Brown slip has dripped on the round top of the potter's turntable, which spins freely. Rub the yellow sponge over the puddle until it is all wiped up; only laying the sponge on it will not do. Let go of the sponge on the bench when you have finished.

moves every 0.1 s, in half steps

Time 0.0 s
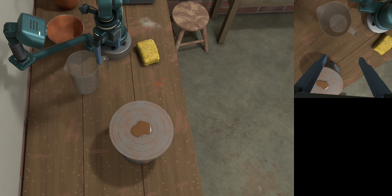C560 R478719418499600499562501578080

hold
R507506509502502501500
R518514524503504503500
R535528548506510507500
R552540571509516510500
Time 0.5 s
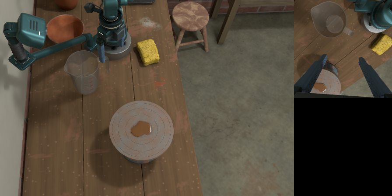C560 R482722423497600501565501576080

R566552590515524512500
R574558602518528515500
R576560609521532517500
R577560611523534519500
R577562611525536518500
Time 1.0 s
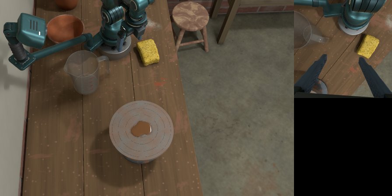C560 R496734443487598515578501562080

R579566612526536516500
R576572609528536515500
R574582604527536515500
R564594589527534513500
R552608571524532509500
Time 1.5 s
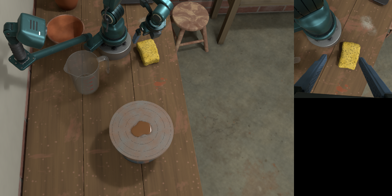C560 R510748461483593533590501545080

R535606548521528508500
R520592527516520504500
R508566512510514502500
R502538505
hold
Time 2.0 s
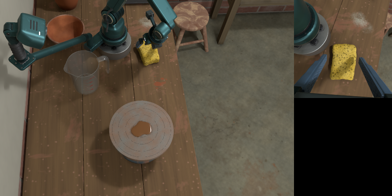C560 R514764467484588545595500532080

hold
hold
hold
R504516501498496499500
R507532505498492499500
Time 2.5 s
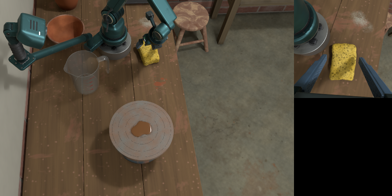C560 R514765467485588545595500532080

R507548505
R505554504
R501554503
R502546501
R500532500
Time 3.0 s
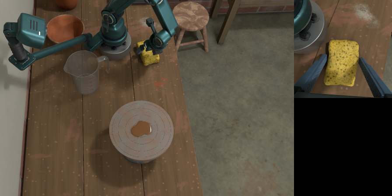C560 R515776468484588544594500535080

hold
hold
hold
hold
R500500500500500500497
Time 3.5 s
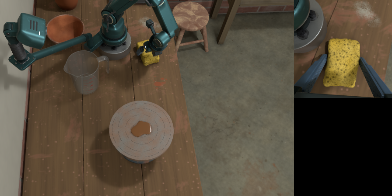C560 R515777468484589544594500535080

hold
R500502500500500500497
hold
R500502500500500500497
hold
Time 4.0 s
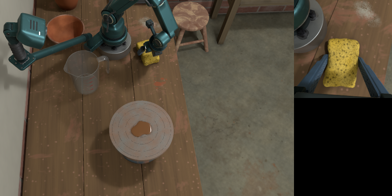C560 R515778468484588544594500535072

R500500500500500500497
hold
R500500500500500500497
hold
R500500500500500500497
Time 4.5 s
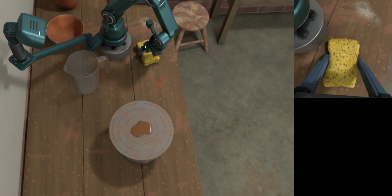C560 R515777468484588544594500535068

hold
R500500500500500500497
hold
R500500500500500500497
hold
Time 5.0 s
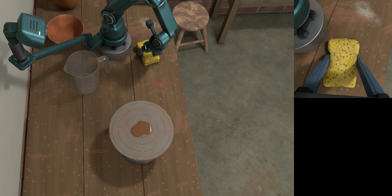C560 R515777468484588544594500535063

R500500500500500500497
hold
R500502500500500500497
hold
R500502500500500500497
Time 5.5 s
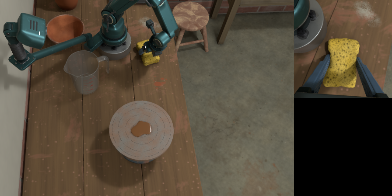C560 R515777468484588544594500535061

hold
R500500500500500500497
hold
R500500500500500500497
hold
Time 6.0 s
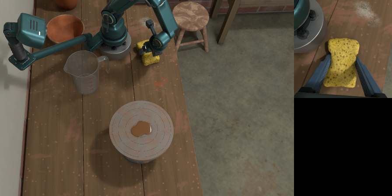C560 R515777468484588544594500535057

R502502501500500500497
R502498501
R500492500500498500497
R499474497500496500500
R498454493500490500497
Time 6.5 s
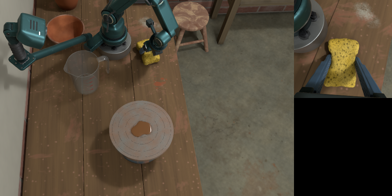C560 R515775468483588544593500536055

R496426473500470500500
R490408449500448500497
R484408421500430500500
R481416400500418500497
R480428391499412502500
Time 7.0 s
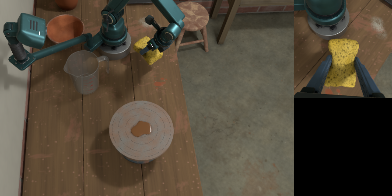C560 R513759455468589534572499569053

R481436390499410502497
R484442391499410502500
R485446394500410500497
R487448396499410502500
R488452397499410502497
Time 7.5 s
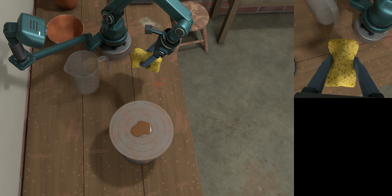C560 R510747434454589509518500598051

R489456395499410502500
R492462394498410499497
R492470392498410499500
R492476392498408499497
R493484390499408502500
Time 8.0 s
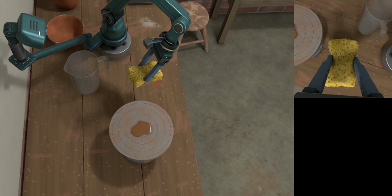C560 R508741413458589481458500591050

R497490387499408502497
R497496385497410501500
R499500382498410499497
R498504377498408499500
R498506373498408499497
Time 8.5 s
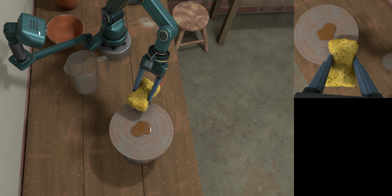C560 R508741390477589460413500549049

R497508368498412499500
R497506368496418499497
R496506383496434499500
R496504406496452499497
R498504439496472499500
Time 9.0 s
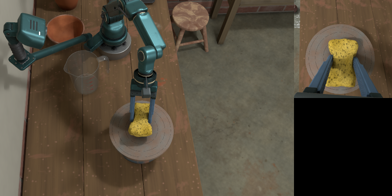C560 R507742368497589454400500506048

R500502468498486499497
hold
R500500496500498500497
R501500498
R500500500498500499497
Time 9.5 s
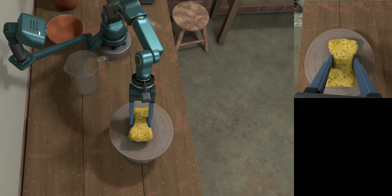C560 R507742364500589453400500500047

hold
R500500500500500500497
R500500500500500500500
R502504501500500500497
R505516498
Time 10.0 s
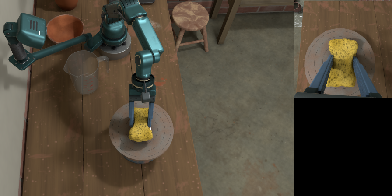C560 R507742364500588453400500500047

R510530497500500500497
R510538497
R504536500502502501497
R496528500
R487522499500500500497
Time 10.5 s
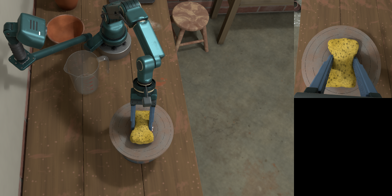C560 R508748364500588453400500501046

R480516501
R480512501
R496510500
R515508499
R532508500
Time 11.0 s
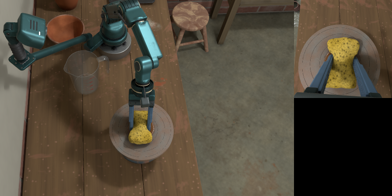C560 R508749364500588453400500500046

R537508499
R512506502
R478506502
R449506504
R442506505
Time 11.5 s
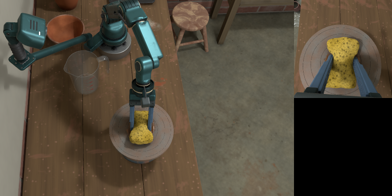C560 R507749364501588453400501500046

R478506502
R526506499
R565506497
R579506496
R544506498
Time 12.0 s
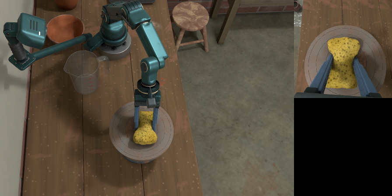C560 R511749364499588453400500501046

R496506500
R447506505
R417506509
R408506510
R419506509
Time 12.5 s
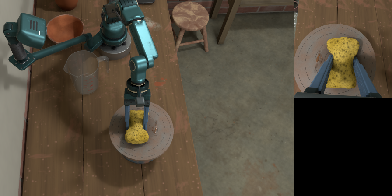C560 R504749364501588452400501500046

R457506505
R502506501
R544506498
R573506494
R591506492
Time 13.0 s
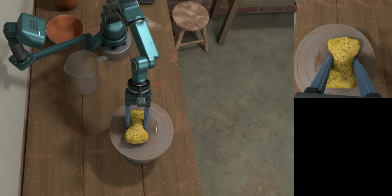C560 R506749364499588453400499500046

R597506493
R588506493
R570506497
R528506500
R482506502
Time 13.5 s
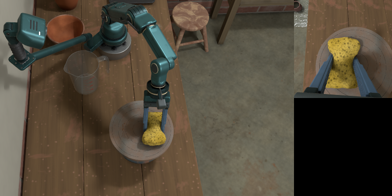C560 R518749363499588453400500500046

R438506504
R405506506
R385506505
R380506501
R389504498
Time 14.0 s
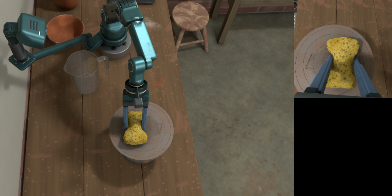C560 R501749363501588453400501500046

R410504500
R454506502
R501506503
R548506504
R580506505
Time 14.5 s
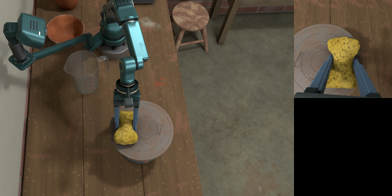C560 R497749363500588453400500500046

R603506506
R616506506
R617506507
R613506507
R598506506
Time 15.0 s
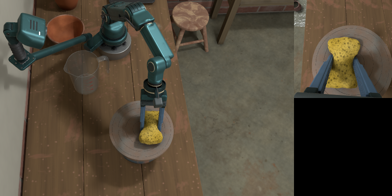C560 R516749364499588453400499500046

R577506506
R533506504
R487506501
R445506498
R416506495
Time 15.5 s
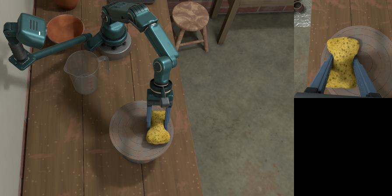C560 R520749364501588453400501500046

R409506497
R418506501
R447506510
R477506521
R493506534
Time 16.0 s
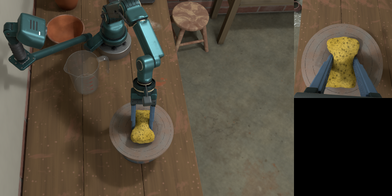C560 R509749365501588452400501500046

R499504542
R500490545
R500474549502502501500
R502462567502514501500
R503460591502526501500
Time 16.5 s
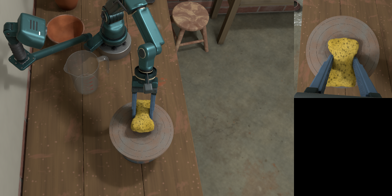C560 R509745376498588453400500504046

R505470624502544501497
R505484648502558501500
R504496660500566500497
R503500660500564500500
R500502637500554500497
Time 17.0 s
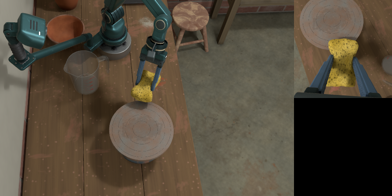C560 R510743405481588457409500540046

R499502607502538501500
R499502568502524501497
hold
R499502514502506501497
hold
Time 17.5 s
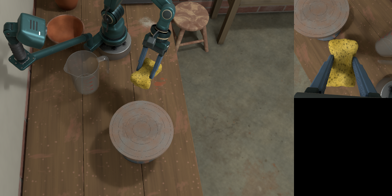C560 R510743416475588460415500553045

R499500502502500501497
hold
R500500500500500500497
hold
R500500500500500500497
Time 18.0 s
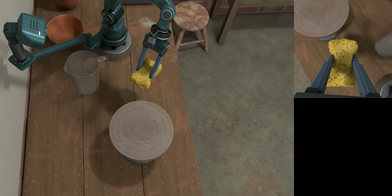C560 R510743416475588460415500553045

R502502501
R503514508500504500497
R504532517498508499500
R501560524498516499497
R500586528500524500500
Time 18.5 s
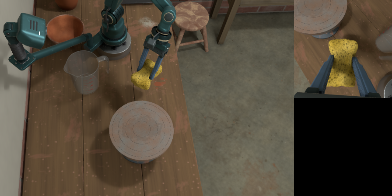C560 R511747418474588461417500556045

R500606523500532500497
R498618516500532500500
R498616510500526500497
R498606506
R499586504501508498497
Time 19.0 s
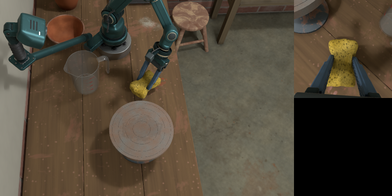C560 R511769421466588466429500570044

R499566502
R499540502501502498497
R499520502
hold
R500504500
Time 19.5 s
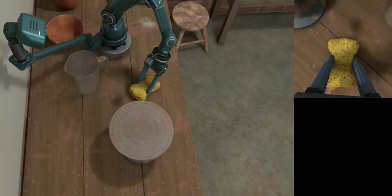C560 R510777421467588467430500571045

hold
hold
R500502500500500500536
hold
hold
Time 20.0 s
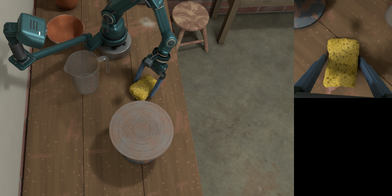C560 R510778421467588467430500571080

hold
R500496500
R500484500
R500466500
R501440498
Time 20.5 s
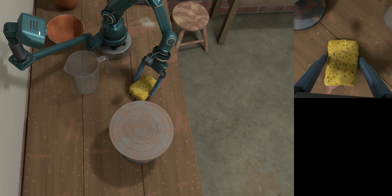C560 R510776421467588467430500571080

R501418498
R500404500
R499402502502500501500
R499412502
R499430502
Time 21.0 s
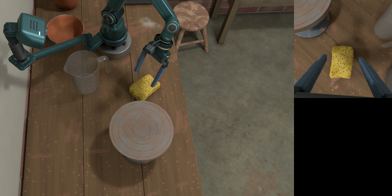C560 R510757421467588467430500571080

R499456502
hold
hold
hold
hold
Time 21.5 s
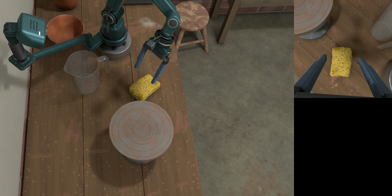C560 R510753421466588467430500571080

hold
hold
hold
hold
hold
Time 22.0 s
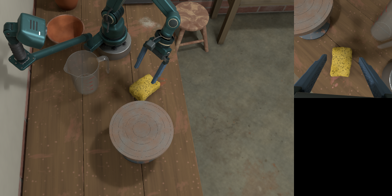C560 R510753421466588467430500571080

hold
hold
hold
hold
hold
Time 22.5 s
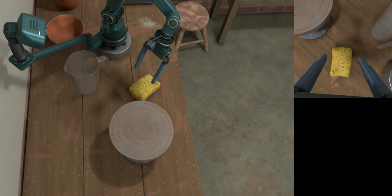C560 R510753421466588467430500571080

hold
hold
hold
hold
hold
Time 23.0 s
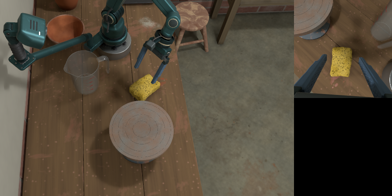C560 R510753421466588467430500571080

done
